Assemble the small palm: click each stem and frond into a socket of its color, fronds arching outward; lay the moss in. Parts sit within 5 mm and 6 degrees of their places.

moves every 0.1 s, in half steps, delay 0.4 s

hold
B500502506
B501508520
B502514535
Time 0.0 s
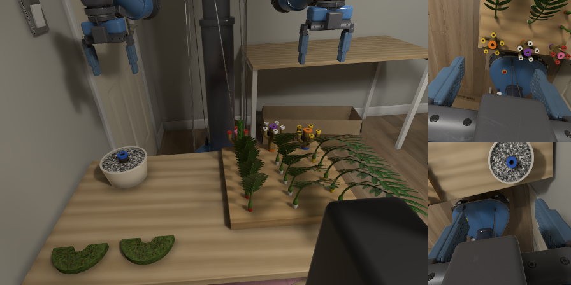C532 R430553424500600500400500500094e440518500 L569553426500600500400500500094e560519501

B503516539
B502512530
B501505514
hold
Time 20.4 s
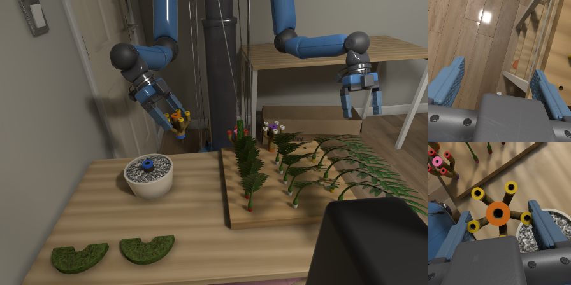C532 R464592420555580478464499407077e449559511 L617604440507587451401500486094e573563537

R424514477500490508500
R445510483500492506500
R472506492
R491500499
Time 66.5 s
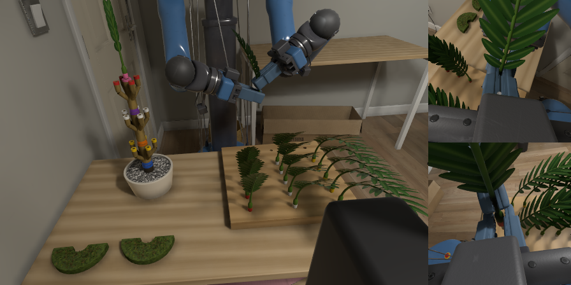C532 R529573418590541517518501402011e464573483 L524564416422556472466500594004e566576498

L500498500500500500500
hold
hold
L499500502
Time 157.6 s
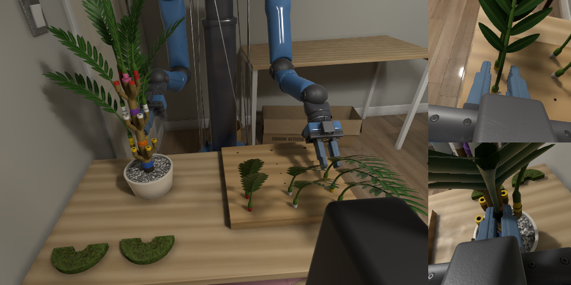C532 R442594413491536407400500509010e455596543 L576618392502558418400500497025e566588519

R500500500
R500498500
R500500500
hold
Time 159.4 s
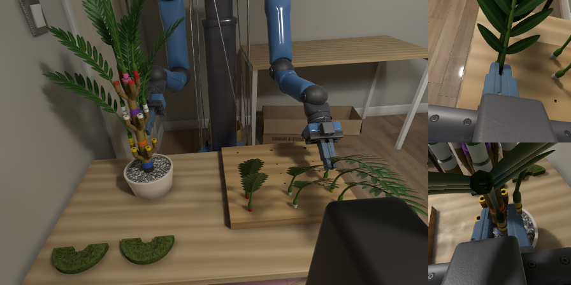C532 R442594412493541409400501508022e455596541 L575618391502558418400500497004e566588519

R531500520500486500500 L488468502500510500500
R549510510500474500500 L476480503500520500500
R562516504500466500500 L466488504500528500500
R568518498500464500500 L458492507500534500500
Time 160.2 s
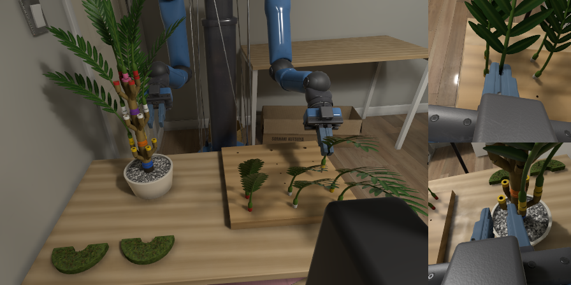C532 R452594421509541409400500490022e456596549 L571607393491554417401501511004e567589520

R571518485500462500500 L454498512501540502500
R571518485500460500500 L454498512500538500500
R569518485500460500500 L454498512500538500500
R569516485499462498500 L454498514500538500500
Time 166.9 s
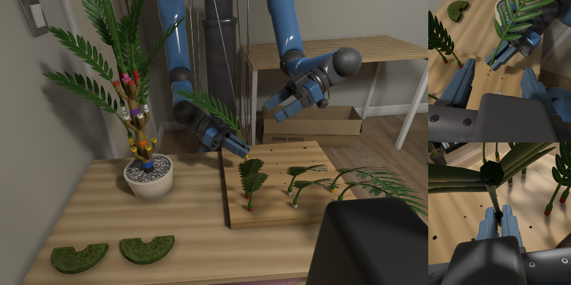C532 R518612406579540452448501415010e460590511 L535584413417552481478500598058e572575498

R467488495499538498500 L512514526509468489500
R468488497499538498500 L514516527509466487500
R466486498500536500500 L514516527509466487500
R466486498500536500500 L513516528509468489500
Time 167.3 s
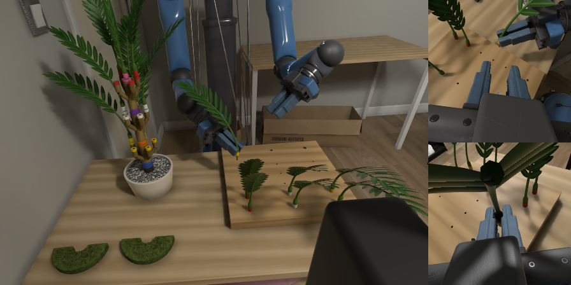C532 R511609405562539432426500433010e459593522 L538587419430561463454501589026e569584511

R465486496498538499500 L513516529510468491500
R466488498498538499500 L513516528510468491500
R464486498500538500500 L511512522508474493500
R462486499500538500500 L509508516507482496500
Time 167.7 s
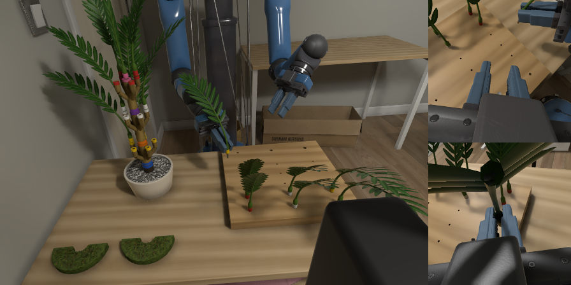C532 R504606404541538417410501456010e459595528 L541591425447570452432500574026e566589521

R464486498498538501500 L505504509505490496500
R465486500498538501500
R463486501498538499500
R463486501498538499500
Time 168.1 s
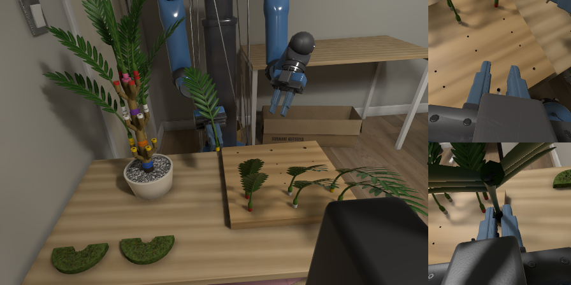C532 R496603404516537409402501483010e459595531 L544594430463576446418500557026e563592528

R463486503500538500500
R464486505500538500500
R466486504498536501500
R466486504498536501500
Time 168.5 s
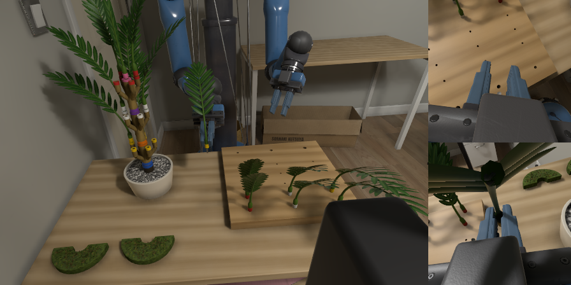C532 R488600404490536407401501511010e461595530 L544594431465577447417500555026e563592529

R464486505500538500500
R466486506500538500500
R467486508500538500500
R467486508500536500500
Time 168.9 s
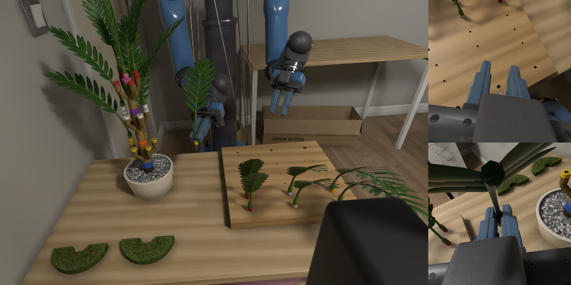C532 R480597404465535413408502538010e464594526 L544594431465577447417500555026e563592529

R469486507499536502500
R469486507499538502500
R467486508500538500500
R467486508500536500500
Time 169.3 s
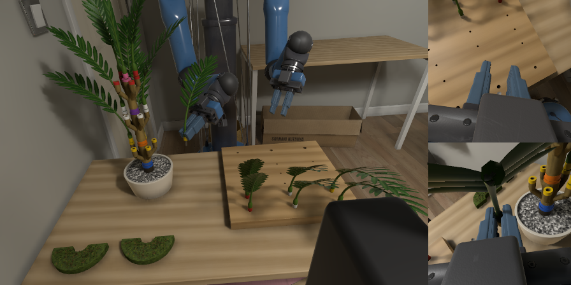C532 R473594406441535427422502563010e469591518 L544594431465577447417500555026e563592529

R467488510500536500500
R467488510500538500500
R467488508501536502500
R467488508501534502500
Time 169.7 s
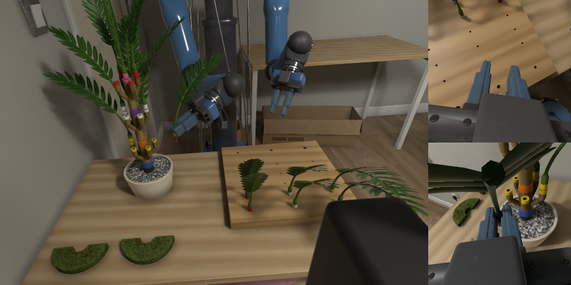C532 R465591407423534446443502582010e473588510 L544594431465577447417500555026e563592529

R468492506500526500500
R469496501500518500500
R468502497
R469504495500502500500
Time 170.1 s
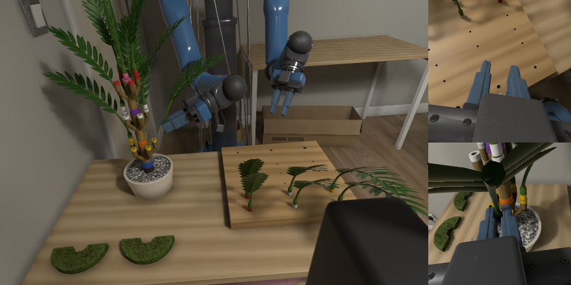C532 R458589409411532469468501595010e476582500 L544594431465577447417500555026e563592529

R480502496
R494500500
hold
hold
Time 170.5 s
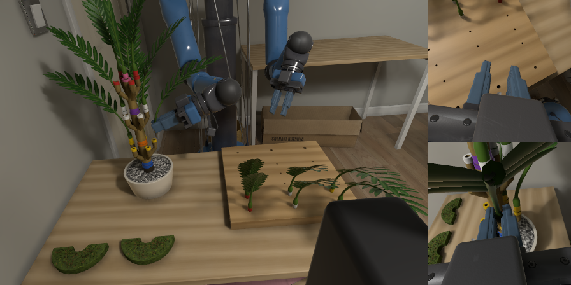C532 R451588409408532480479501598010e475579495 L544594431465577447417500555026e563592529

R502502499
R502506499
R500510500499500498500
R498514501501500496500
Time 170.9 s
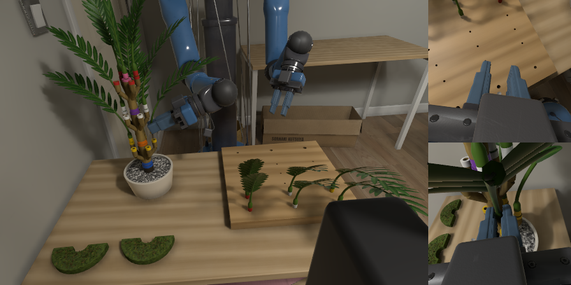C532 R449589409408532479479501598010e474580495 L544594431465577447417500555026e563592529

R498516501503500491500
R496522499505500488500
R498524499503500491500
R498526501503500495500
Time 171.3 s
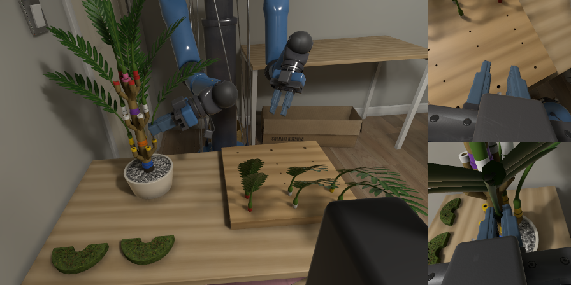C532 R449590409408533480479502598010e474580495 L544594431465577447417500555026e563592529

R500530500
R498540501
R498548499
R498552501
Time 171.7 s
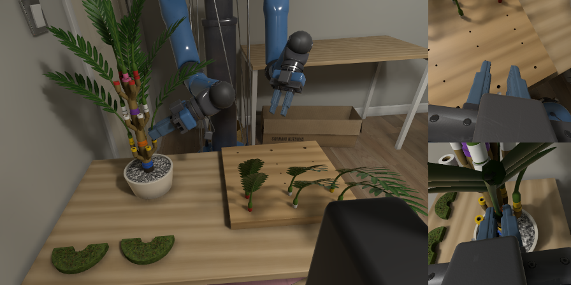C532 R449594409410539481479501598010e474580495 L544594431465577447417500555026e563592529

R498554501
R498552499
R498540499
R498524499
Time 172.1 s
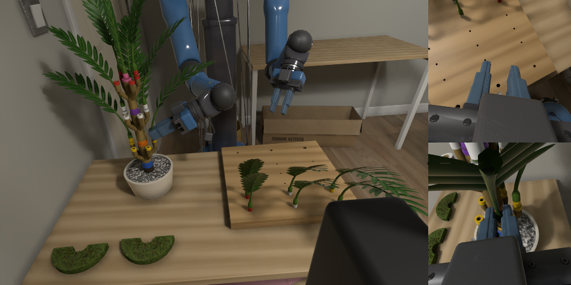C532 R449594409409537480479502598010e474579494 L544593432465577446417501555026e563592529

R498510501
R498498501
hold
R500500500
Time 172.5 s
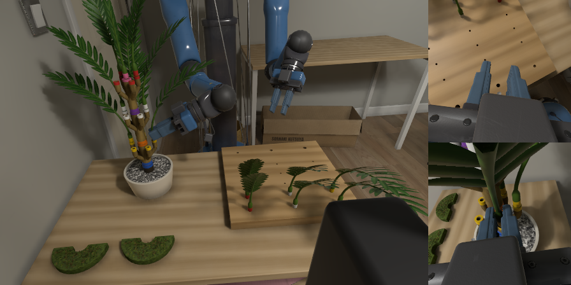C532 R449594409409536480479501598010e474579494 L544594432465577447417500555026e563592529

hold
hold
hold
R500500500501500496512
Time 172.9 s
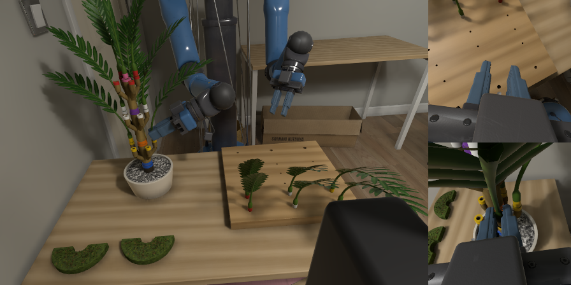C532 R449594409410539481479500598010e474580495 L544594431465577447417500555026e563592529

hold
hold
hold
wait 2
R511496503
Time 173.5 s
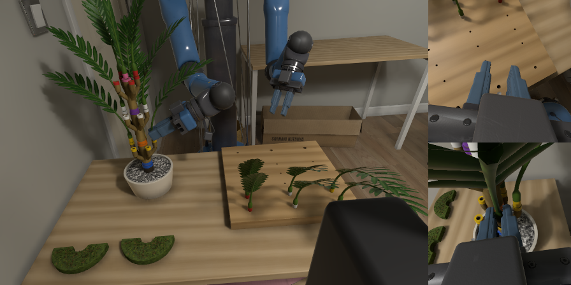C532 R449594409410539481479500598014e474580495 L544594431465577447417500555026e563592529

R530486508
R535484510500498500500
R526488509500494500500
R516496510501488502528
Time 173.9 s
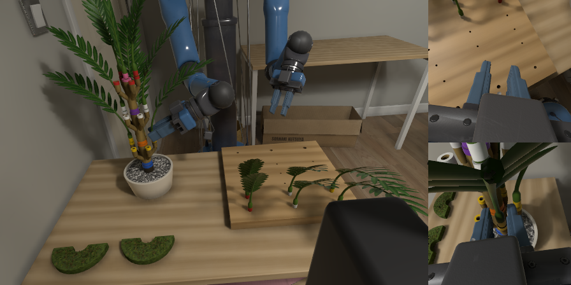C532 R449594409411540481479500598022e473580494 L544594431465577447417500555026e563592529

R506500513499478502500
R498504515499470502500
R495506516499466502500
R492506515499464502500
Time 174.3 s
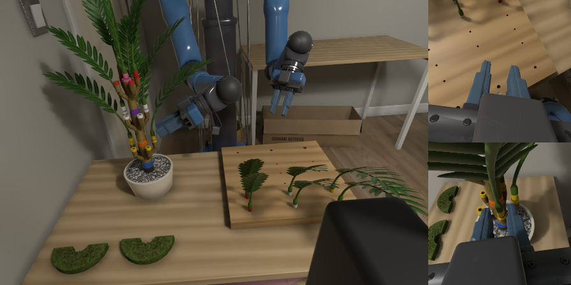C532 R455592410411541479477500597022e476580496 L544594431465577447417500555026e563592529

R490508514499464502500
R490510514499464502500
R489510512499462502500
R487510512498462501500
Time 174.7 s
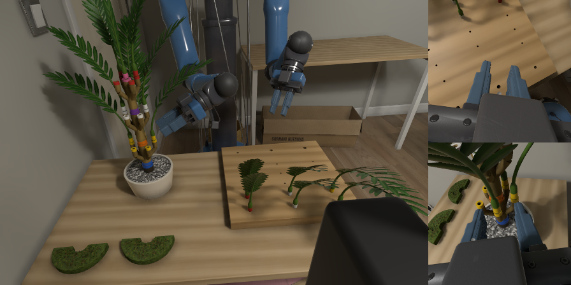C532 R455592413417539460457500590048e471587508 L544594431465577447417500555026e563592529

R487510512498464501500
R488510510497464503500
R488510508497464503500
R486510508498464501500
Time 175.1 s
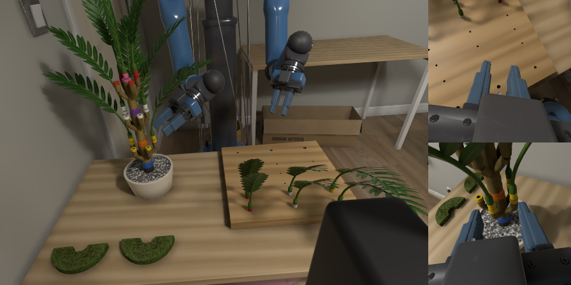C532 R453594416431537438433500575050e464593524 L544594431465577447417500555026e563592529

R485510507498464501500
R487510506498462501500
R487510506498462501500
R485510505498464501500
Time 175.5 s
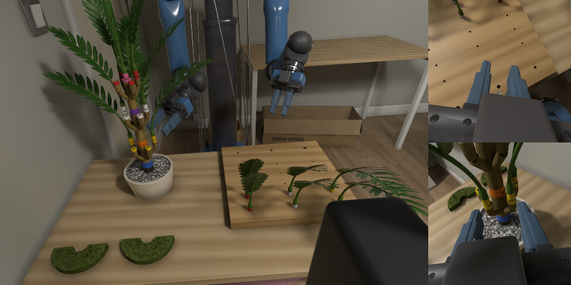C532 R450597419450536421415500553050e457596539 L544594431465577447417500555026e563592529

R485510500496466501500
R487510500498466501500
R485512500498468501500
R485512498498468501500
